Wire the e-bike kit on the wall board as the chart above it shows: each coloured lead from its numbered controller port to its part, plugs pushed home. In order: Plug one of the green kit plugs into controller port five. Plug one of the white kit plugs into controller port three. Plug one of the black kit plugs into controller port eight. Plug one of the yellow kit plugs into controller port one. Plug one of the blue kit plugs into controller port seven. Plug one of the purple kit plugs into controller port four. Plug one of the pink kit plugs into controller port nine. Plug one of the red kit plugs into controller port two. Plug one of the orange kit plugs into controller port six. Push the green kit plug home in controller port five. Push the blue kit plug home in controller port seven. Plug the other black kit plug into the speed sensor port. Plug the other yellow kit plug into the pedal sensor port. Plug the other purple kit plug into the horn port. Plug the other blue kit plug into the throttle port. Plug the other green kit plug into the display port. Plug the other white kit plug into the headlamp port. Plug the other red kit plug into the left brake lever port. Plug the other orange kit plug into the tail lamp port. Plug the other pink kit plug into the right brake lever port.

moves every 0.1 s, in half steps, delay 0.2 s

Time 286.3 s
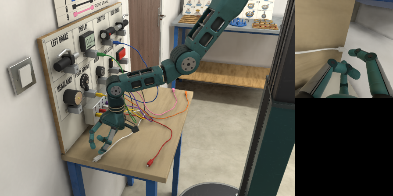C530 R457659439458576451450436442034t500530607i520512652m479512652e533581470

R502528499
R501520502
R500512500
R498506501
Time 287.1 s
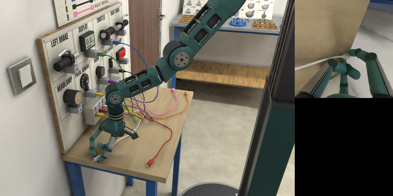C530 R457665439459577451451436441034t500530607i520512652m479512652e528577469

Ri491495499m508496500
Ri486492493m514492493
Ri486492493m514492493
Ri487492492m513492492
Ri487492492m513492492
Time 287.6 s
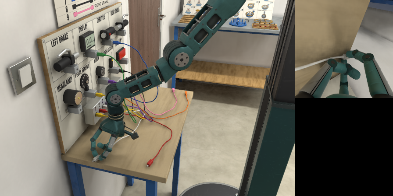C530 R457665439459577451451436441022t500530607i512507649m487508650e528577469

hold
hold
Rt500499497
hold
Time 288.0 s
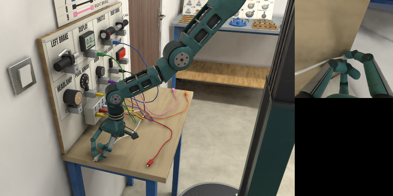C530 R457665439459577451451436441021t500529604i511506649m487507650e528577469

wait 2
R501476502
R503450503500502500500
R506422504498508501500
R506404504498518501500
R504396501498526501500
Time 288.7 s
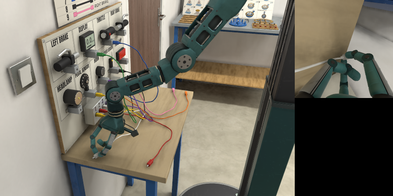C530 R457659439459577451450436441021t500529604i511506649m487507650e535582470

R501400497496534499500
R501408496496536499500
R499414498496536499500
R501426502496536501500
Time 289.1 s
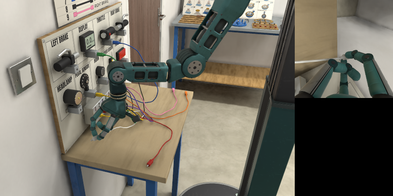C530 R457638440449576459440435454021t500528604i511506649m487507650e541586470

R501440504496538501500
R504456507495538504500
R506466511494536506500
R507480515494534506500
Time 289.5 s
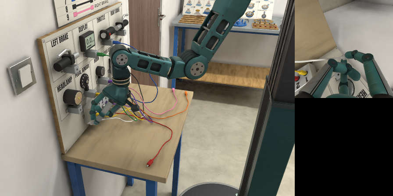C530 R457624441440575472431433472021t500529604i511506649m487508650e542586469

R505488515495536504500
R506498517496536499500
R506504519495536497500
R504508520496536495500
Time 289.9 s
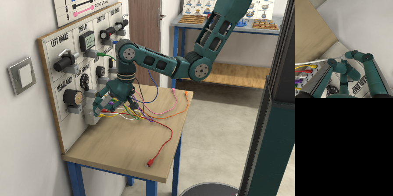C530 R459620445431572488428431496021t500528604i511506649m487508650e545588469

R501510521498536494500
R494512521498536494500
R486514522499536496500
R470514518497530499500
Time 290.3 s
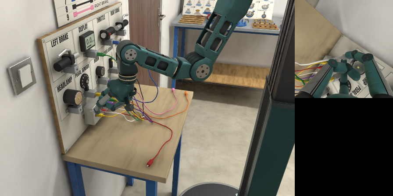C530 R459622449433574504427433516021t500529604i511506649m487508650e545588469

R459514516497522499500
R458510512497514499500
R465504510
R481500506500502500500
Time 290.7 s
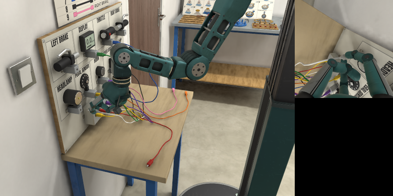C530 R453625453435575514430434529021t500529604i511506649m487508650e539584468

hold
hold
hold
hold
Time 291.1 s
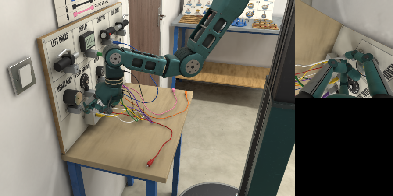C530 R449625454436575515431435530021t500528604i511506649m487508650e537583468

R496502499501500502500
R492502501
R488500502
R489500504
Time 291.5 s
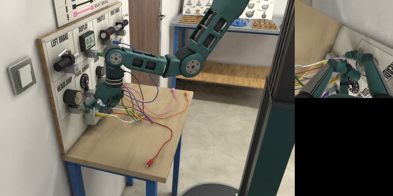C530 R449625454435574515431434530021t500529604i511506649m487508650e537583468

R487500504
R484500503
R478500505
R473502507
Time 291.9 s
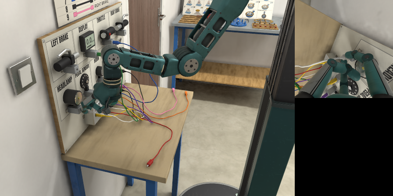C530 R447625454435575515431434530021t500528604i511506649m487507650e535582468

R469502508t500500499
R465502509
R469504508
hold
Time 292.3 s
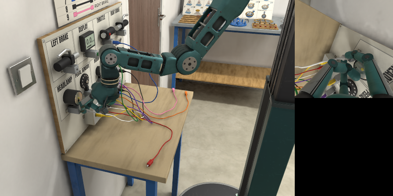C530 R445626455435575515431434530020t500529603i510506648m487507649e532580468

R480502504t500500501
R491500503
R491500503
R491500503
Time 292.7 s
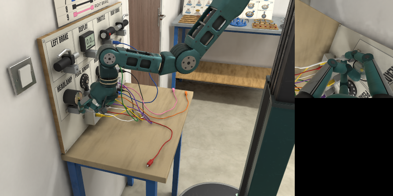C530 R445626455435575515431434530020t500529604i511506648m487508649e533580468

hold
hold
Rt500500499i504502499m497501499
Ri506504499m494504499
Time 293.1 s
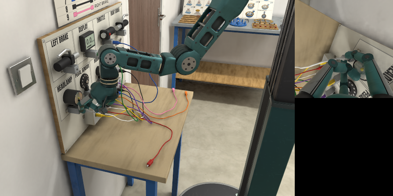C530 R445626455435575515431434530020t500528604i511506648m487508649e533581468

hold
Ri506504498m494504498
Rt500500501i509505502m494504502
Ri506503504m497502503
